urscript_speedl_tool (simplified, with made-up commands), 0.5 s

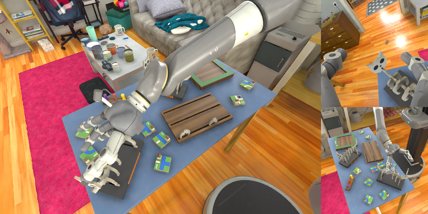R -199 376 149, -67 35 -65, -47 48 74, 111, tips 0 -68 176, 30 125 157, 0 66 178, -30 125 157. Camera 638, -3 77 63, 100 4 0

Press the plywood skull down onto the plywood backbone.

speedl(in_tool([-0.025, 0.021, -0.004, -0.57, 0.15, 0.40]), a=5)
rq_move(69)
set_thumb([0.000, 0.000, 0.000])
set_index([0.000, 0.000, 0.000])
set_middle([0.000, 0.000, 0.000])
set_ring([0.000, 0.000, 0.000])
